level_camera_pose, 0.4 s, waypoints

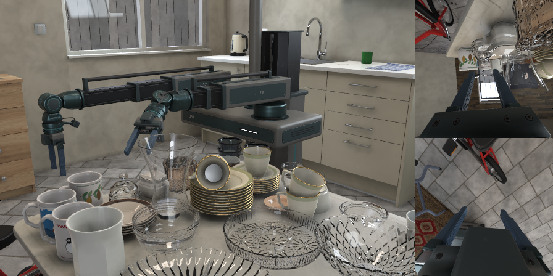R -533 479 1299, 0 100 0, -65 0 76, 80. L -202 334 1047, -20 41 -89, 98 -1 -22, 44. Camera 1192, 0 27 96, 100 1 0
R367620575500600500435500576080 L449584512480541411598499478044

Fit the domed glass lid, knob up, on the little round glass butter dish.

done
